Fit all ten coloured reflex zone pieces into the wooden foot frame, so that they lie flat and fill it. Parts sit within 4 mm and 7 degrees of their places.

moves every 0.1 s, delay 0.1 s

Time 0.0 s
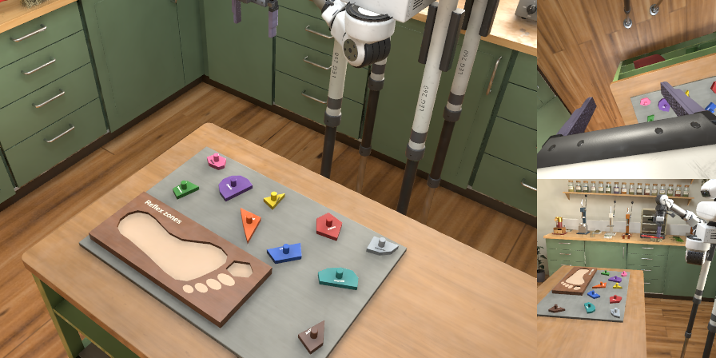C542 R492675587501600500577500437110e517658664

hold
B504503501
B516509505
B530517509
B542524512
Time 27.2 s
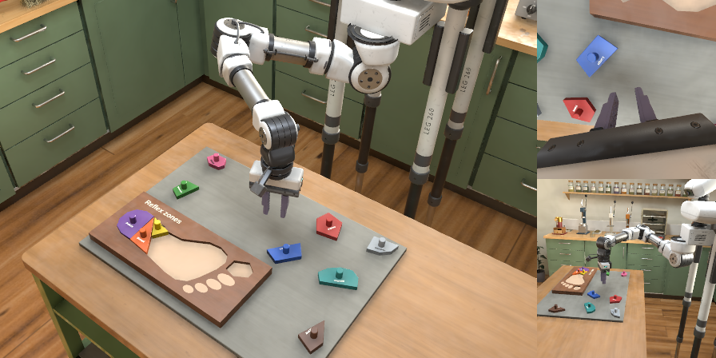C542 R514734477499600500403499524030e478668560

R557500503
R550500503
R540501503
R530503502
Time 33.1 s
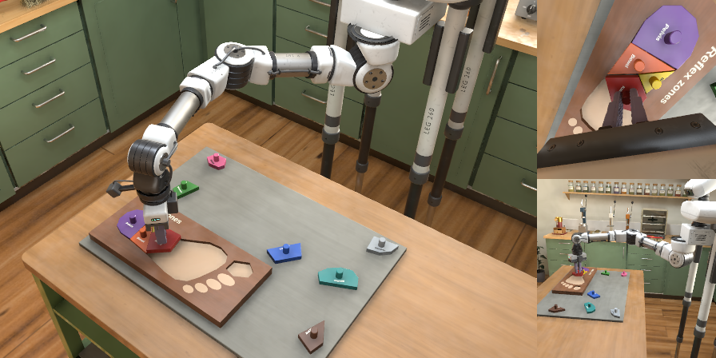C542 R444739460500600500483500599013e480676543

R500506500
R499505500
R499504501
hold
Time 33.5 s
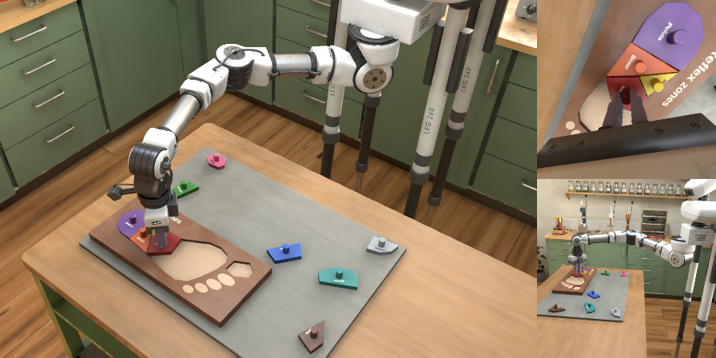C542 R444741460500600500483500599013e480677543

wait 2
R500500500500500500517
hold
R500499500
R500498500
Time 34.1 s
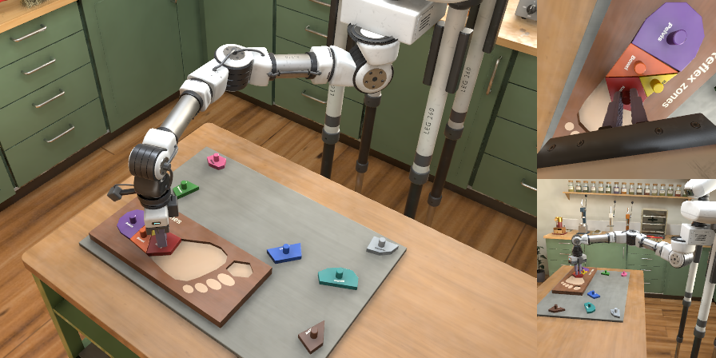C542 R443741460500600500483500599013e479677543

R500494500
R500489500
R501484499
R504482497
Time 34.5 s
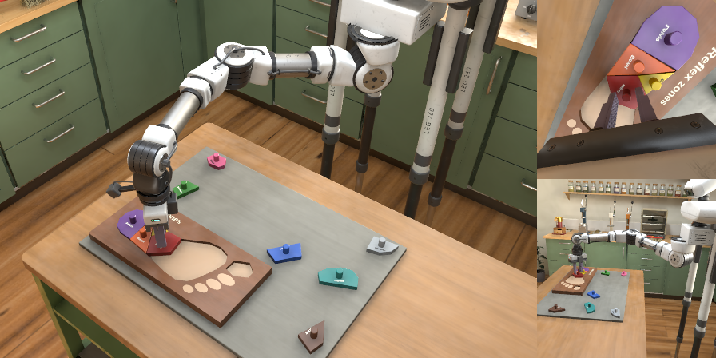C542 R443738460500600500483500599031e480675543

R513487491
R523494484
R535499476500499500500
R543500470
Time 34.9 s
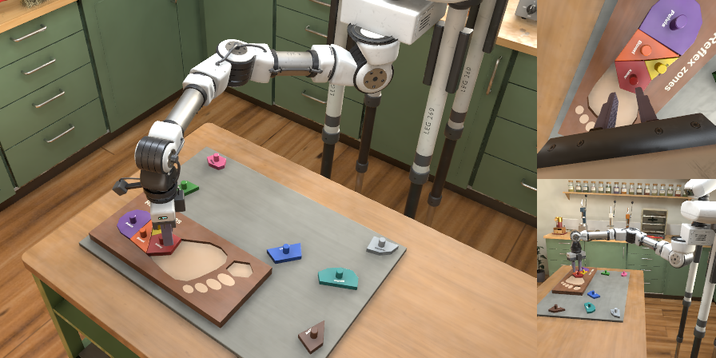C542 R452734454500600500483500598031e481673540

R551500465e508500478
R557500460e511501471
R563500457e514502466
R566499455e519499461
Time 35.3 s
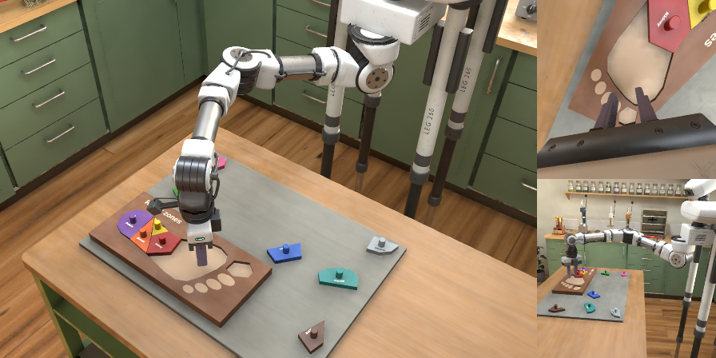C542 R474734439499600500482500598031e485672529

R567500454
R566500454
R564500456
R561500459
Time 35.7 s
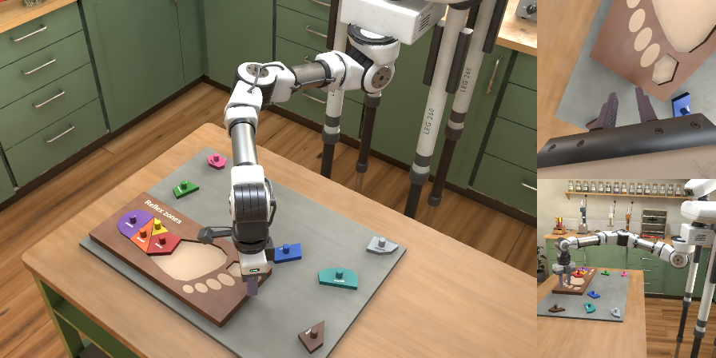C542 R501734420499600500482500598031e496673511

R555500463
R548501467
R538502474
R529504480
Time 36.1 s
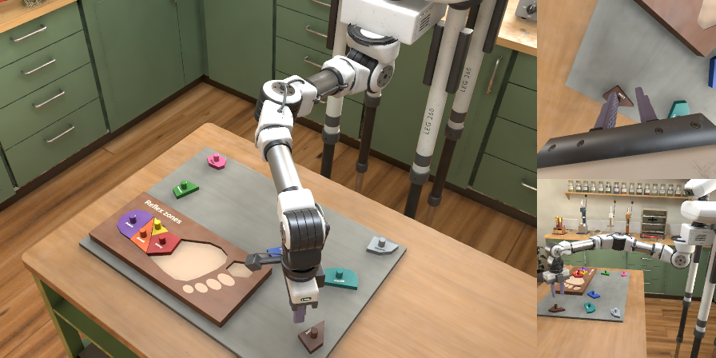C542 R521734407499600500482500598031e510674497

R517505488
R509506494
hold
hold
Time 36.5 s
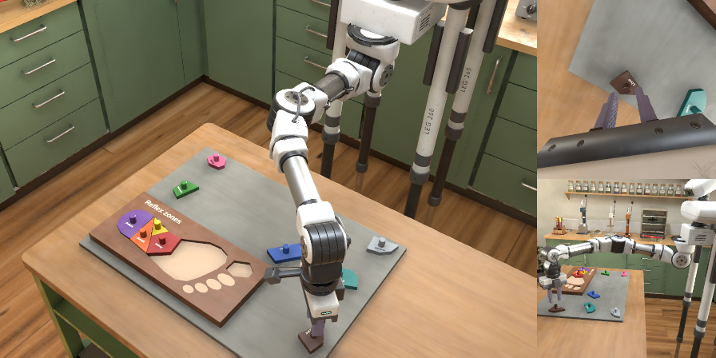C542 R526736403499600500482500598031e514676493

R499500500
hold
R500501500
R500506500500500499500
R500511500
R500516500
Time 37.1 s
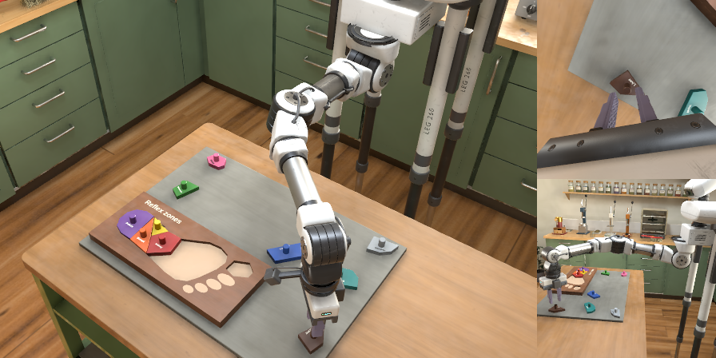C542 R526738404500600500482500598031e514677494

R500518500
R500515500
R500510500
R500505500
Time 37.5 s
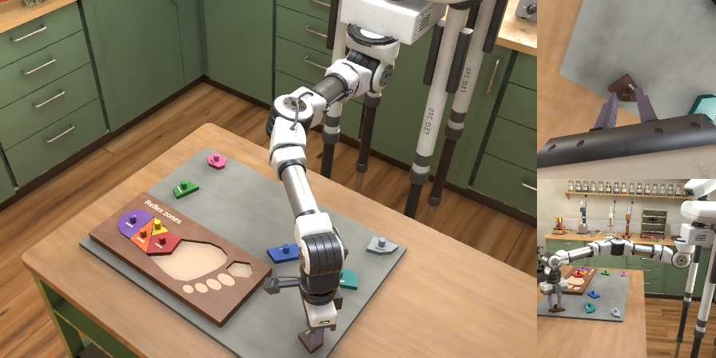C542 R526744404500600500482500598031e513680493

hold
hold
R500500500500500500469
hold
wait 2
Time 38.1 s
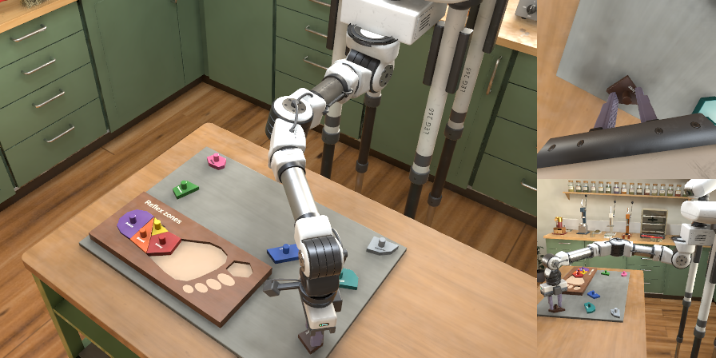C542 R526745404500600500482500598031e513680493

hold
hold
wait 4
R499492501500499500500
R496484502500497500500
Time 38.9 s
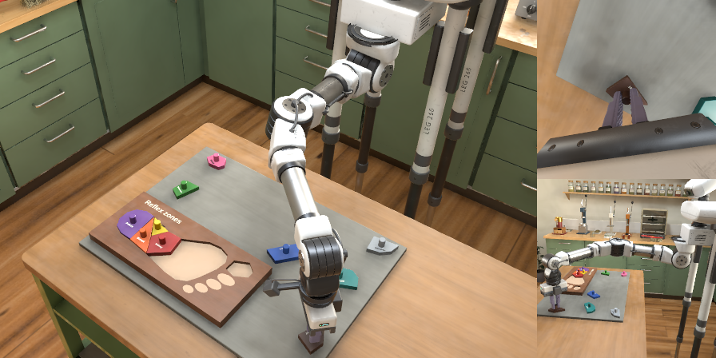C542 R526745404500600500482500598014e513679493

R488474507500492500500
R478470512500486500500
R467471518500480500500
R459479523500474500500
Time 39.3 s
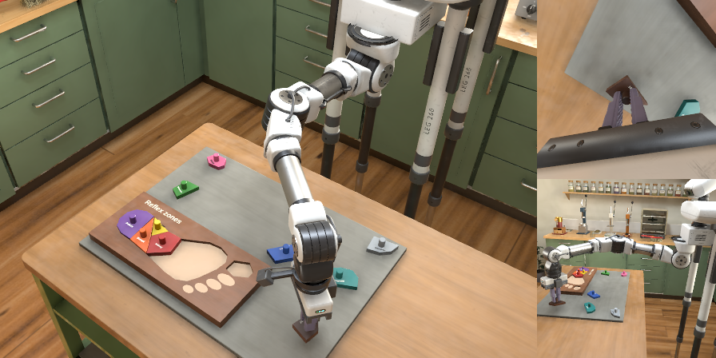C542 R520734407500600499468501595014e508674498

R451489528500468500500
R445496531500464500500
R440499533501462500500
R437501535501460501500
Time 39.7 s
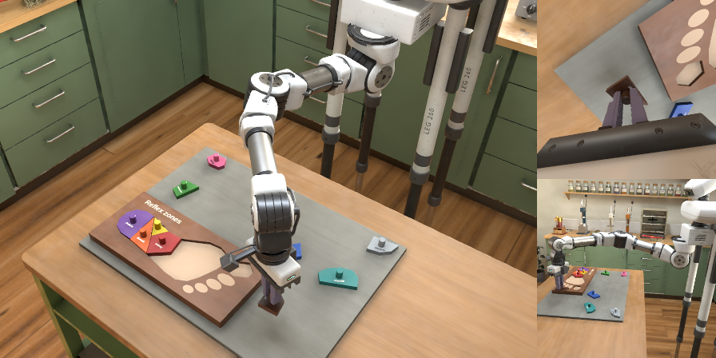C542 R500730418501600500430501571014e496673511

R436501535500459501500
R436500535500458500500
R439500534500460500500
R442500533500462501500
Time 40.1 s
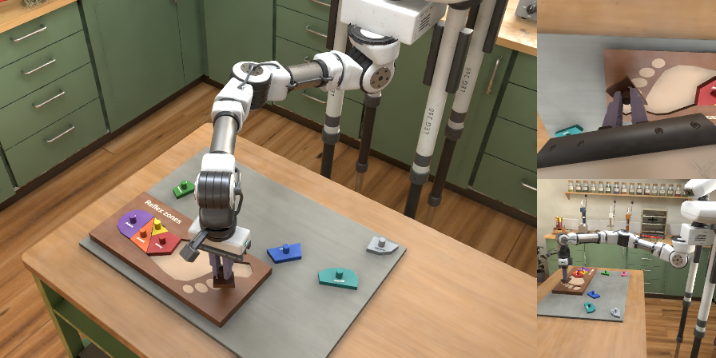C542 R477730431501600500404500529014e490674520

R448500530500465501500
R454502526500469501500
R463509520500475500500
R471515515500481500500
